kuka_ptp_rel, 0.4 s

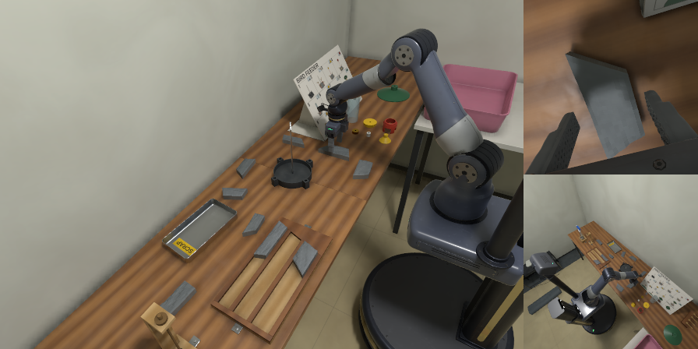R joints 16 47 79 0 55 -16, 543 -135 45, 0 0 -100, 0 -100 0, 70. Torso joints 464. Base. Camera 97 928 866, 48 -60 -64, -82 -56 -10

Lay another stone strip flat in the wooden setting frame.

PTP_REL {A1 0.17, A2 1.21, A3 1.52, A4 -0.03, A5 -2.73, A6 -0.67}
GRIP(62.0)
